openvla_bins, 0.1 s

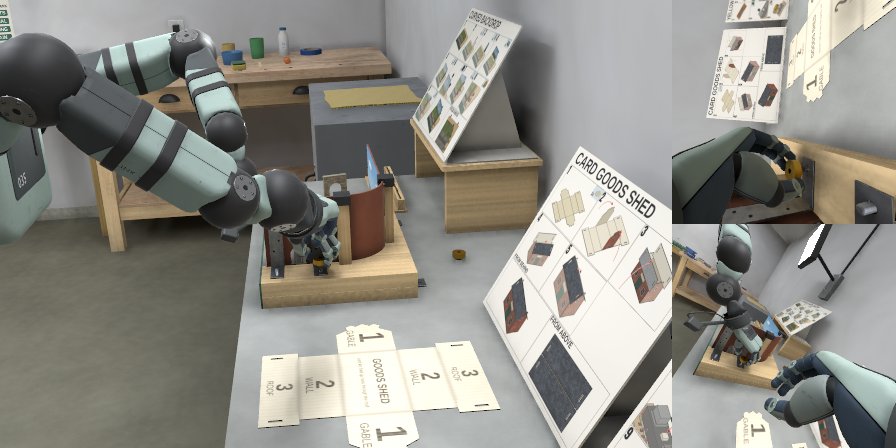R -40 29 1074, -5 69 72, 48 -62 62, 12, tips 13 27 104, 20 51 105, 5 52 105, -8 34 55. L -28 58 1317, 31 71 63, -88 -3 47, 19, tips 12 -22 104, 20 -55 105, 5 -54 105, -8 -36 47. Base. Camera 590, -5 -94 -35

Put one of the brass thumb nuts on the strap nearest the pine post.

128 128 128 128 128 128 38 128 128 128 128 128 128 128 128 128 128 128 128 128 129 128 128 128 128 14 128 128 128 128 128 128 128 128 128 128 128 128 128 128 128
